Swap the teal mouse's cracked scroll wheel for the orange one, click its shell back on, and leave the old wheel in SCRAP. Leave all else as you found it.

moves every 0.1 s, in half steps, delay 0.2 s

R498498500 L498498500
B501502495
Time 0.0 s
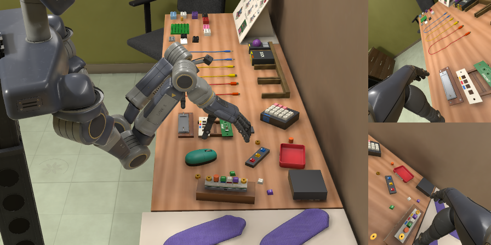C532 R529714569500600502600500504096t515488623i521606624m504606625r487607622l472604602e459725569 L495729652503600498519497402096t515512623i521394624m504394625r487393622l472396602e445727598

B503506482
R498500500 B505511465
B507516451
B509519441
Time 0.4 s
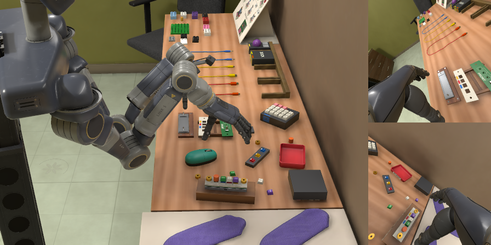C532 R529714566500600502600500500096t515488623i521606624m504606625r487607622l472604602e459725569 L498729650503600498515497401096t515512623i521394624m504394625r487393622l472396602e446726598

L498500502 B511521436
B511521437
B509519443
B507515453
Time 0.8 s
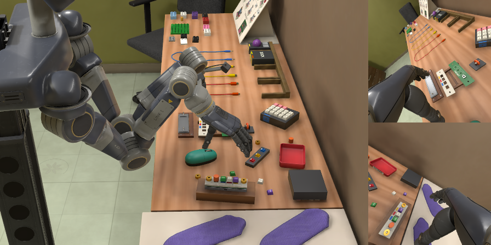C532 R528714552501600502598500482096t515488623i521606624m504606625r487607622l472604602e460725567 L514729641502600497497497400096t515512623i521394624m504394625r487393622l472396602e452726598

B505510467
B503505484
hold
hold
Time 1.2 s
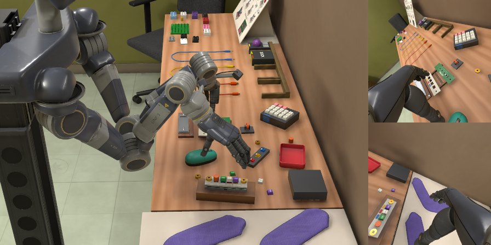C532 R527714543501600502595500469096t515488623i521606624m504606625r487607622l472604602e461725566 L523729632502600497484497401096t515512623i521394624m504394625r487393622l472396602e458726598

hold
hold
hold
hold
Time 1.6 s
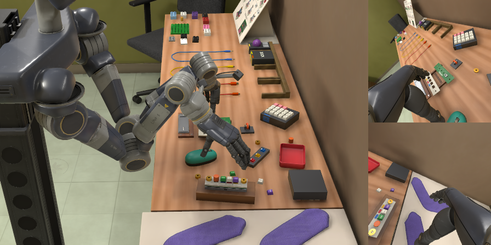C532 R527714542501600502595500469096t515488623i521606624m504606625r487607622l472604602e461725566 L523729632502600497484497401096t515512623i521394624m504394625r487393622l472396602e458726598

Ri499500500m500490500r500497501
Ri497500500m500466493r500476499l501488505
Ri495500500m501445471r501442481l505457504
Ri495500500m502450457r502439455l507437481
Rm502472461r502461450l505449457
Rm501491479r502488466l503476457
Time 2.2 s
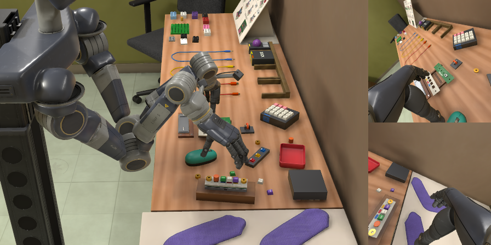C532 R527714542501600502595500469085t515488623i518605624m504572617r487579620l473589608e461725566 L523729632502600497484497401096t515512623i521394624m504394625r487393622l472396602e458726598

Rm501498492
Rm500499494l500501491
Rr500500498
Rm500500497r500501496l500501497
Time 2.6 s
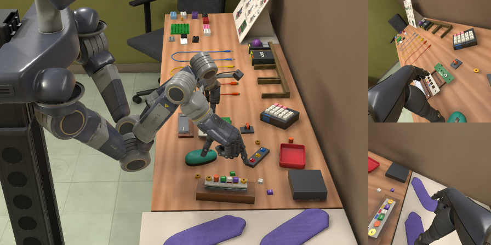C532 R527714542501600502595500469071t515488623i515605624m506544579r490540571l479538564e461725566 L523729632502600497484497401096t515512623i521394624m504394625r487393622l472396602e458726598

hold
Rr500500498
R497500504500498500500t500508502i500486502r500500499 L498500500500502500500t500492501i500508501m500508500r500508500l500506503
R494504509498492500500t500512502i500484502 L498500500500508500500t500489501i500512501m500512500r500512500l500509505e493500494
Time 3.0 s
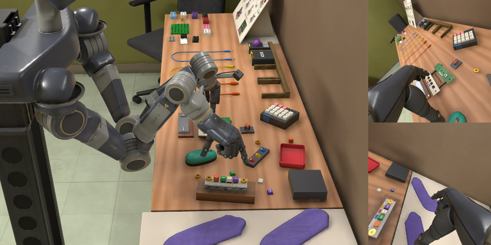C532 R527714542501600502595500469071t515488623i515605624m506543574r490540567l478539560e461725566 L523729632502600497484497401096t515512623i521394624m504394625r487393622l472396602e458726598

R490508520496484499500t500511501i500490501 L496502499500516500500t500488501i500513501m500512500r500512500e486502489
R487512532494474499500t500510500i500496500 L496506497498526498500t500488500i500511500m500512500r500512500l501506503e478506487
R485518542492464500500t500501500i500497500 L496508497498538498500t500488500i500512500m500512500r500512500l501509503e472508488
R481524551490456500500t500511501i501485500m500500498r500500498l501500498 L495510497498548498500t500487500i500511500m500512500r500512500l501510502e470514498
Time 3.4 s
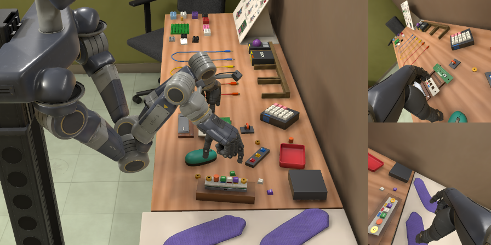C532 R526715545501600501597499475054t515498625i515591626m506543574r490540566l478539560e459727565 L523729632502600497478497403082t515502624i521406625m504404625r488404622l472403606e456727597

R477528561490446498500t500501500i500499500m500501500r499500500l501500500 L495512495498556500500t500487500i500511500m500512500r500512500l500511501
R476530565488440498500t500513500i500491500m500500498r500500499l500500499 L495512495496562499500t500489500i500512500m500512500r500512500l500512500
R476530565489436496500t500498499i499507500m500500501r500500501l500500501 L497512495496566499500t500490500i500511500m500512500r500511500l500512500
R477528563489436494500 L496510497496566499500t500492500i500506500m500505500r500505500l500505500
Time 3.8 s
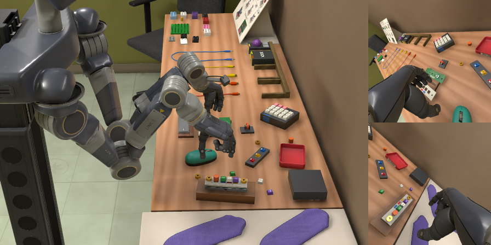C532 R522720556502600494600498509041t515506625i516582626m506544573r490540565l479539559e453732563 L523732631501600495445496416053t515487624i521420626m504419625r488419622l473415609e450730597

R478526557489436492500 L497508495496566499500t500498500i500503500m500504500r500504500l500505500
R477526552489436492500 L495508495496568499500t500497500
R477526552492436490500 L497508495496568499500t500497499i500504499m500503499
R477526552492436490500 L497508495496568499500t500498500i500501500m500501500
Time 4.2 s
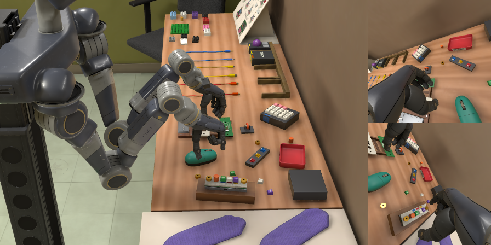C532 R518727569512599487583497556045t515505625i515588626m506544574r490540566l479539559e446737558 L522734630498600492411494454033t515477624i521430626m504429625r488428622l473425609e448735603

R479526551494436489500e484508487 L497508495498568502500
R479528551494436489500e486506489 L497508495498568502500
R477528550497438487500e488506487 L497506493496568501500
R477526552499440487500 L497508493498566502500
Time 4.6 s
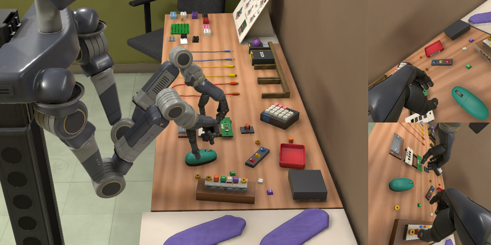C532 R514733581525596490546497589046t515505624i515589626m506544574r490540566l479539560e442740554 L522737629493599492400493505029t515475624i521431625m504431625r488430622l473428609e452735608

R480522545500452490500 L497508495498556502500
R488516530499470494500 L496506497498538502500
R490510520501482496500 L497504495500526500500e510500520
R490508518501486496500 L500500498500522498500e502514549
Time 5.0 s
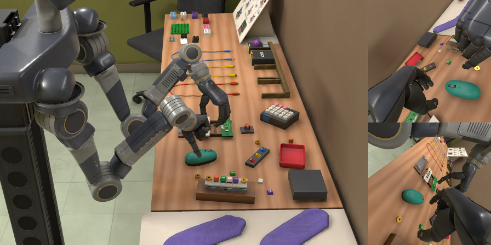C532 R510739593536593501504497600046t515505624i515589626m506544574r490540566l479539560e440741551 L521738628488599494414492551030t515475624i521431626m504431625r488430622l473428609e459733612

R490510516500486498500 L498504498500522500500e493524582
R492508519500484498500 L495510497499522504500e490520576
R491512525501480496500 L495514495497528504500e494510566
R484518536501474494500 L498516491498542502500e501504574
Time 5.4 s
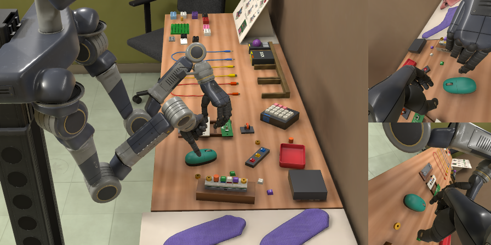C532 R508741597538592506491497600046t515505624i515589626m506544574r490540566l479539560e439741551 L521739627487599497426492566030t515475624i521431626m504431625r488430622l473428609e460736623

R483522541501472494500 L495520493500548502500e504498570
R486518538501478494500 L495518495500542502500e504494550
R488512526501484496500 L495514495498530500500e504494531
R491508514500488498500 L497510495498518500500e502498519
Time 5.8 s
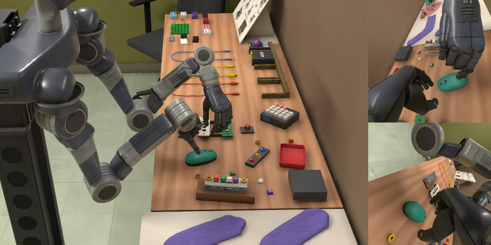C532 R506745605540591514472498596046t515505624i515589626m506544574r490540566l479539560e439741551 L521743626484599501448491585030t515475624i521431626m504431625r488430622l473428609e460737638

R494504507 L499506496500510500500e504498509
L498500498
hold
hold
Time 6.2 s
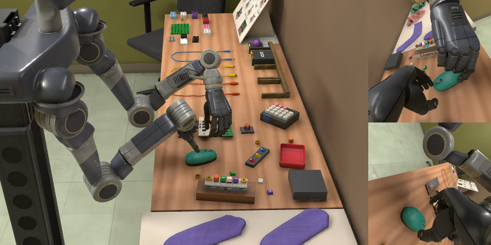C532 R504747610540590517464498593046t515505624i515589626m506544574r490540566l479539560e439741551 L520746626484599503463492593030t515475624i521431626m504431625r488430622l473428609e460736643

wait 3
R496498497 L496498497
hold
hold
R498498500 L498498498
